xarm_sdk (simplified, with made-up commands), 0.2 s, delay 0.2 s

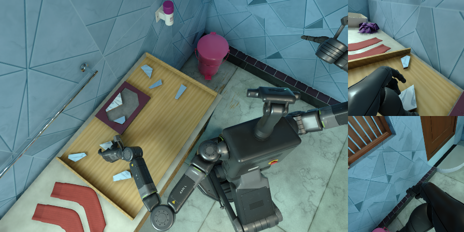R 382 -376 368, 80 -5 -59, -28 -92 -29, 96, tips 15 -12 123, 21 106 124, 4 106 125, -13 107 122, -28 104 102. L 292 700 55, 68 21 -70, 30 -96 0, 49, tips 15 -3 124, 15 -91 125, 7 -43 74, -10 -40 66, -22 -39 59. Base. Camera -20 391 1103, 33 -8 -94, -30 -95 -3
right.set_servo_cartesian([381.9, -376.5, 367.8, -153.7, -48.7, -37.1])
right.set_gripper_position(850)
right.move_thumb(14.9, -12.0, 123.1)
right.move_index(21.1, 105.6, 124.2)
right.move_middle(3.9, 106.3, 125.3)
right.move_ring(-12.6, 106.7, 121.6)
right.move_little(-28.1, 104.4, 102.2)
left.set_servo_cartesian([292.2, 699.6, 54.5, -179.9, -45.6, 17.2])
left.set_gripper_position(436)
left.move_thumb(15.3, -2.8, 124.4)
left.move_index(15.4, -90.5, 125.2)
left.move_middle(6.7, -43.4, 74.3)
left.move_ring(-9.7, -40.0, 66.1)
left.move_little(-21.5, -38.5, 59.3)
base.move(0.0, 0.0, 0.0)

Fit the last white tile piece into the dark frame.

right.set_servo_cartesian([382.1, -376.5, 367.6, -153.8, -48.6, -37.1])
left.set_servo_cartesian([286.0, 701.2, 47.0, -179.7, -44.9, 19.6])
left.set_gripper_position(437)
left.move_thumb(15.4, -2.8, 124.4)
left.move_index(15.4, -90.7, 125.1)
left.move_middle(6.7, -43.4, 73.8)
left.move_ring(-9.8, -40.6, 65.3)
left.move_little(-21.2, -38.5, 58.8)
base.move(-0.2, 0.1, 0.0)
